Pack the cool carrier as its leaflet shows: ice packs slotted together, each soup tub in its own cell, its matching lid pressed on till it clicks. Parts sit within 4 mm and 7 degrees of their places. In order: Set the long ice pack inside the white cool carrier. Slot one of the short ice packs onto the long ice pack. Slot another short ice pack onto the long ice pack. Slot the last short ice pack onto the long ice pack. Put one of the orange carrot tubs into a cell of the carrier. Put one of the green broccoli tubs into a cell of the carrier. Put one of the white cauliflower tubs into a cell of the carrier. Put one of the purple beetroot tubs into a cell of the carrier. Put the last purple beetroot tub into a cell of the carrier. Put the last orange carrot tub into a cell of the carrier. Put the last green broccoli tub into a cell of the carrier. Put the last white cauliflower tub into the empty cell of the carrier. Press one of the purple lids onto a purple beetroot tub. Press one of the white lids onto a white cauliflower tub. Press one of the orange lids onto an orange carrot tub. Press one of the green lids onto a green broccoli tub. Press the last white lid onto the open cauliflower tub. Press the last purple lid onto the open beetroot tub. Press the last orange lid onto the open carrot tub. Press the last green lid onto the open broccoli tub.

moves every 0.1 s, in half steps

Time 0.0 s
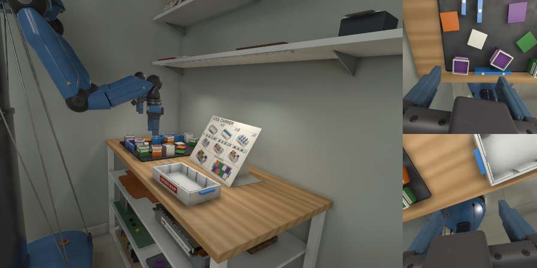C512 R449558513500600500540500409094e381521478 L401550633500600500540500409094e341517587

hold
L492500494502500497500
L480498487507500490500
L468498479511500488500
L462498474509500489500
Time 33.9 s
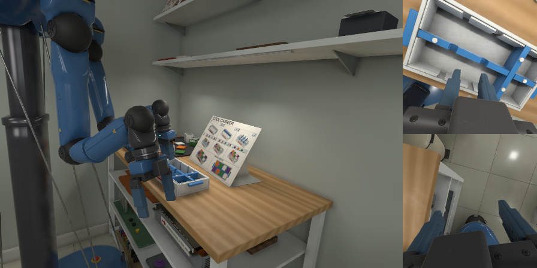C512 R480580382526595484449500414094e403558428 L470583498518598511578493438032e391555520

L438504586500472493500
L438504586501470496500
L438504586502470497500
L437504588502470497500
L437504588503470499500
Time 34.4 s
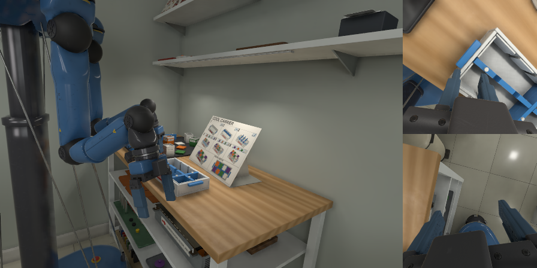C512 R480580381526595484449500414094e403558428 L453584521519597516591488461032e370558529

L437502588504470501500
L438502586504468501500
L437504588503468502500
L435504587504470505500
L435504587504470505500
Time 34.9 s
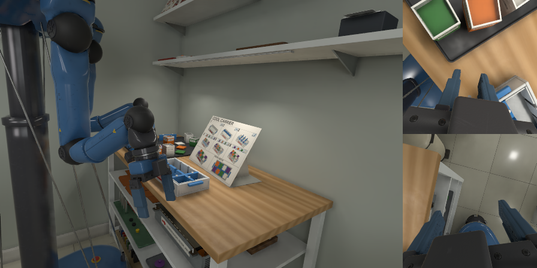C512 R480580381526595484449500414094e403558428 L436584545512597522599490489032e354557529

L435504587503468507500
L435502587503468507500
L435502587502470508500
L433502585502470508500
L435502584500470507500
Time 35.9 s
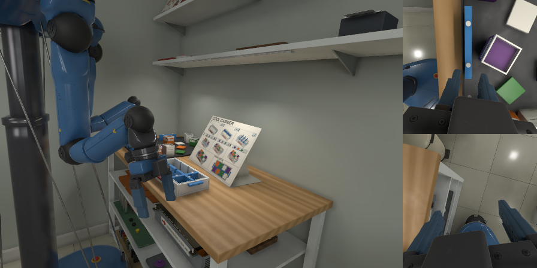C512 R480580381526595484449500414094e403558428 L400586592490597522590500543032e361558520

L445502576502478501500
L452502564502482501500
L465502549503488502500
L478500533503492502500
L489500517
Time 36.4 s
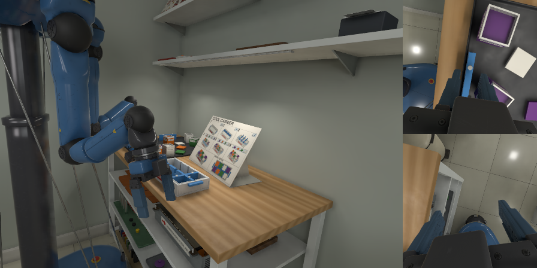C512 R480580382526595484449500414094e403558428 L389586607486597522583499556032e367558526

hold
hold
L500502500
L500516500499500502500
L502532501
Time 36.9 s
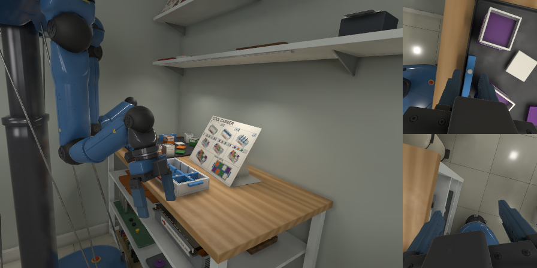C512 R480580381526595484449500414094e403558428 L389589608485596522583500556032e367558527

L502544501
L500550500
L498546499
L498534499
L500516500
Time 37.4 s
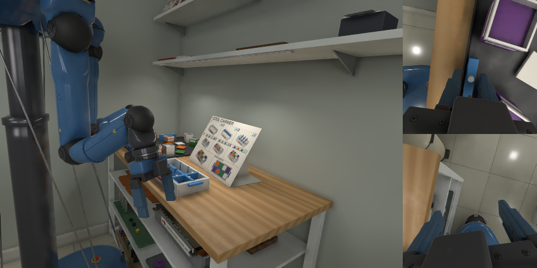C512 R480580381526595484449500414094e403558428 L389600608485596521583501556032e366558524

hold
L500500500
hold
L500500500498500499468
hold
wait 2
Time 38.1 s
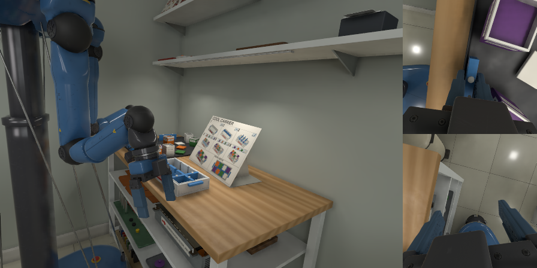C512 R480580381526595484449500414094e403558428 L389600608485597521583500556014e366558524

hold
hold
L500496500
L500480500
L503458499
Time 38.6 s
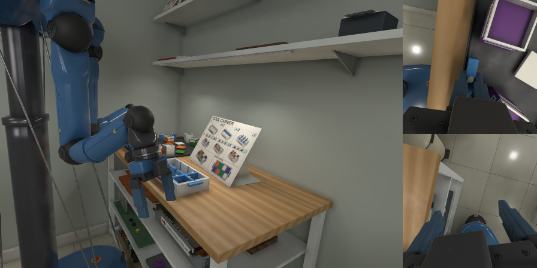C512 R480580381526595484449500414094e403558428 L389597608485597521583500556013e366558524

L507436493502500501500
L517424482503502499500
L538430461507510497500
L560444442509520497500
L571466430508530496500
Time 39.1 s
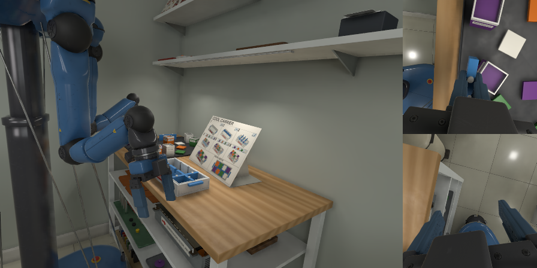C512 R480580381526595484449500414094e403558428 L399580598490595529588496547013e364558523

L575484423505536496500
L577496421502538497500
L578500422499538497500
L574502425498538499500
L573502426498540499500
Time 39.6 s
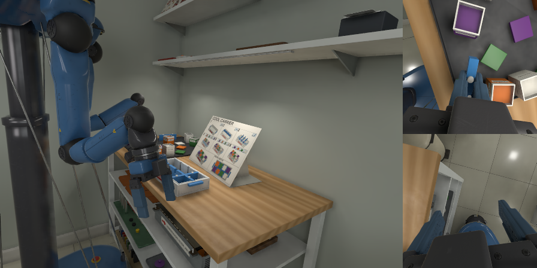C512 R480580381526595484449500414094e403558428 L420579577502595532599494513013e356557522

L573502426498540496500
L572500425499538497500
L570500427498538499500
L570502427497540501500
L570502427497540501500
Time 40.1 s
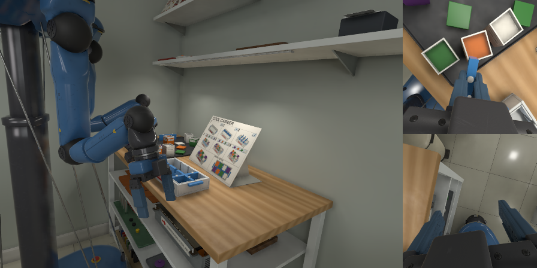C512 R480580381526595484449500414094e403558428 L439579557514595529597493476013e359558528

L570502427499538502500
L570500427499538502500
L570500424499540502500
L571502422498540503500
L572502421498538506500
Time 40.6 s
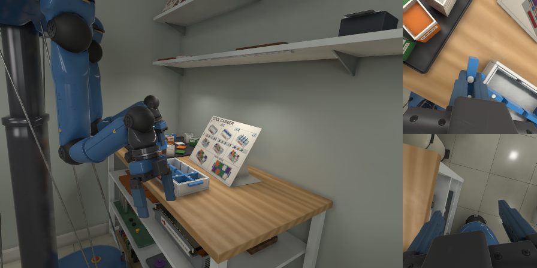C512 R480580381526595484449500414094e403558428 L458579536520595523582496443013e373558529

L573502419500538507500
L573504419500538507500
L569508426498534506500
L559514436499528504500
L542520456499520502500
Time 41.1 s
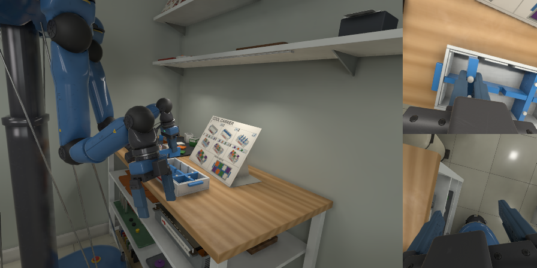C512 R481580381526595484449500414094e403558428 L476581516521596517562501421013e391555525

L525522473497514501500
L511516488498508499500
hold
hold
hold
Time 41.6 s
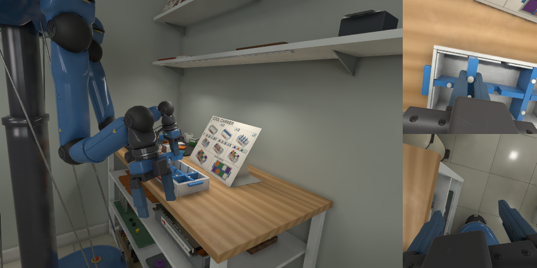C512 R480580381526595484449500414094e403558428 L478584514522596515558500418013e392555524

L500514500499500502500
L498528499
L497530501
L497526501
L497526501
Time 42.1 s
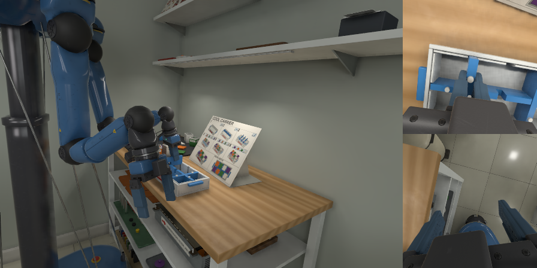C512 R480580381526595484449500414094e403558428 L478591514521597515558500418013e390556524

L500526500
L500526500
L500526500501500503500
L500524500
L500522500500500500500
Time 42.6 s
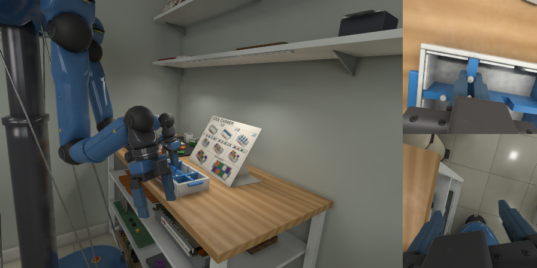C512 R480580381526595484449500414094e403558428 L478598514520597515558501418013e390556524

hold
L498502499
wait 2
L500502500500500500540
L500502500500500500540
L500502500500500500540
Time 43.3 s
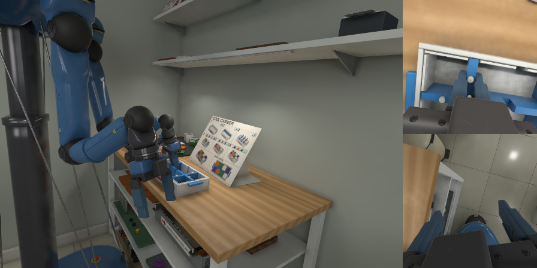C512 R480580381526595484449500414094e403558428 L478599514520597515558501418021e389556525

L500502500500500500540
L500500500500500500540
hold
hold
hold
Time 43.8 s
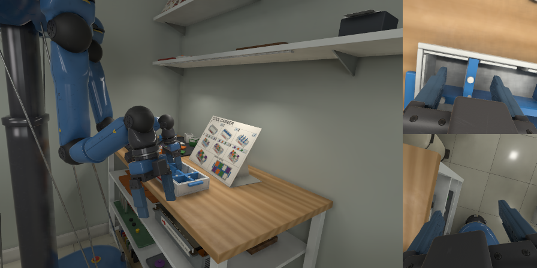C512 R480580381526595484449500414094e403558428 L478600514520597515558501418075e389556525

L500488500
L500470500
L500450500
L500434500
L500434500
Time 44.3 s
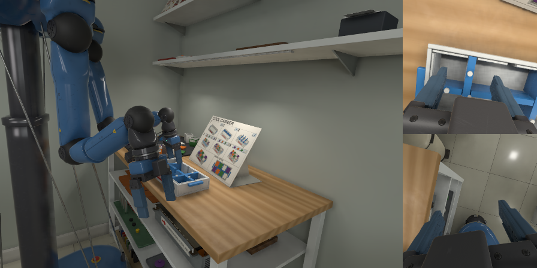C512 R480580381526595484449500414094e403558428 L477590514521597515558500418075e391555524

L500448500
L500468500
L500486500
hold
hold
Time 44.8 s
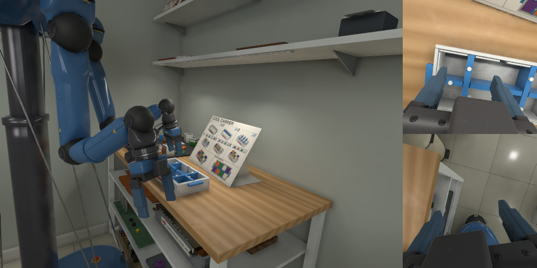C512 R480580381526595484449500414094e403558428 L477582514521597515558500418075e393555523

B498502496
B492510486
L499498502 B485520472
B479529460
B475534452
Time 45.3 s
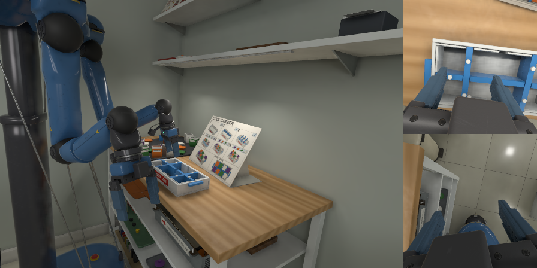C512 R466580378525595482442500419094e392558431 L473582510521597514551501414075e390555527

B474536448
B475534450
B479529458
B485521469
B492511484
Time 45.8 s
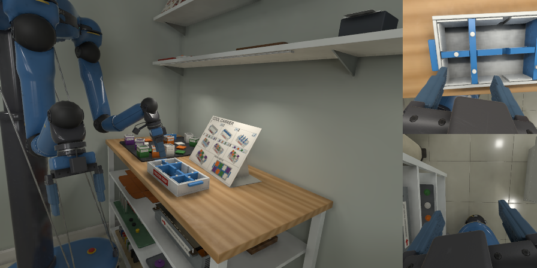C512 R431579376522595478429500429094e368558440 L460581506524597510536500407075e382555535

hold
hold
hold
hold
hold
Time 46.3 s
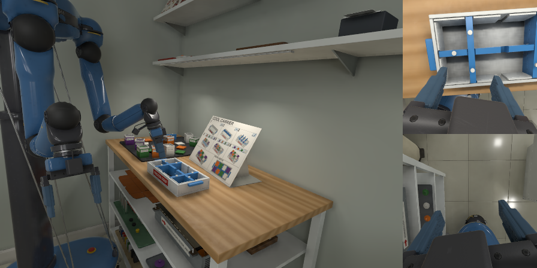C512 R430580375521595478429500430094e367558440 L461582505523597510535501406075e381555535

hold
hold
hold
L502500501500500500460
L498500518500500500460
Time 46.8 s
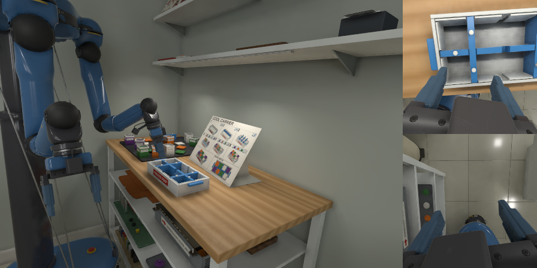C512 R430580376521595478429500430094e367558440 L460582505524597509535501406075e381555535

L494500537500500500460
L490500558500498500500
L488500576499498502460
L488502590499498502473
L487502599501496503500
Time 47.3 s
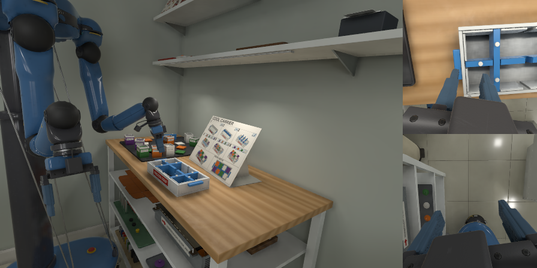C512 R430580376522595478429500430094e367558440 L458582523523597509536500407035e375557542

L486502604
L486502604501498503500
L484502603499496502500
L484502603
L486502604502496501500
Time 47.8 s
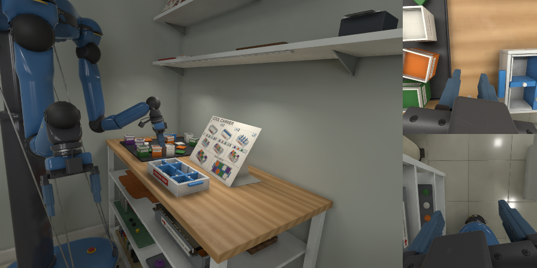C512 R430580376522595478429500430094e367558440 L454583551521597508539499408032e369558547

L486500604501496503500
L486502604501496503500
L488502605
L488502605501496503500
L486502604
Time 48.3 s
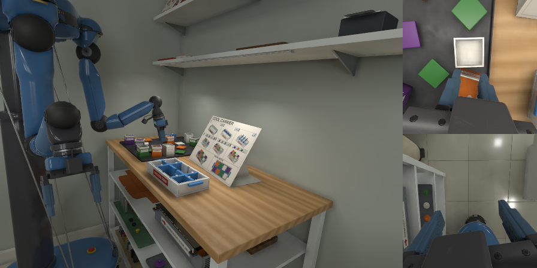C512 R430580376522595478429500430094e367558440 L451583580519598508542500409032e370558552

L486502604501496503500
L488500605
L488500605502496501500
L488502605501496503500
L488502605
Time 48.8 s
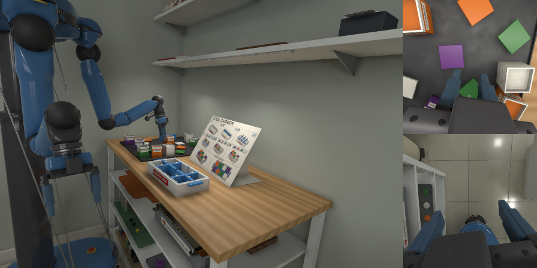C512 R430580376522595478429500430094e367558440 L447584609516598508545500411032e377556561

L486500604501496503500
L486500604
L488500605501496503500
L488500605
L486500604500496500500
